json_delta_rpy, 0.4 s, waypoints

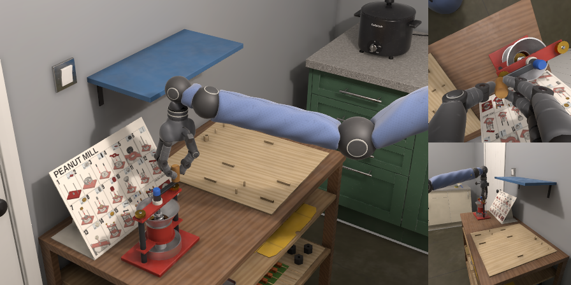R 1060 -315 1043, 5 5 -100, 84 54 7, 11, tips 0 -18 175, 15 15 177, -15 17 178. Base. Camera 760 1350 2129, 9 -86 -51, -99 -10 -1

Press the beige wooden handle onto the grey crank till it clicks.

{"arm": {"position": {"x": 0.0, "y": 0.0, "z": -16.0}, "rotation": {"roll": -0.1, "pitch": 0.3, "yaw": 0.0}, "grip": 0.00, "thumb": {"thumb_x": 0.0, "thumb_y": 30.7, "thumb_z": -16.2}, "index": {"index_x": 0.0, "index_y": -23.2, "index_z": -10.3}, "middle": {"middle_x": 0.0, "middle_y": -26.9, "middle_z": -12.0}}, "base": {"forward": 0.5, "left": 0.1, "turn_left": 0.0}}
